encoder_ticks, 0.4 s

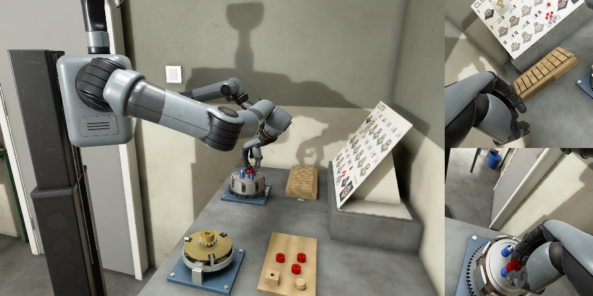R joints 61 31 -60 80 102 -76 -71, 536 20 122, 1 0 -100, -53 85 0, 17, tips 17 30 124, 25 64 126, 6 64 125, -13 40 66. L joints 29 54 -23 104 60 -68 4, 625 255 204, 0 1 -100, -86 51 0, 13, tips 17 -32 124, 25 -62 124, 6 -61 124, -13 -40 66. Torso joints 715. Base. Camera 193 -963 524, 22 93 -30, 97 -23 -1
2743,2398,1365,2956,3204,1185,1245,17,17,30,124,25,64,126,6,64,125,-13,40,66,2380,2665,1784,3232,2729,1275,2095,13,17,-32,124,25,-62,124,6,-61,124,-13,-40,66,715,0,0,2048

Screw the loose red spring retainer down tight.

2653,2509,1346,3180,2962,1415,1760,0,19,45,119,24,56,122,6,57,122,-13,40,64,2379,2665,1785,3229,2732,1276,2091,13,17,-32,124,25,-62,124,6,-61,124,-13,-40,66,715,0,0,2048
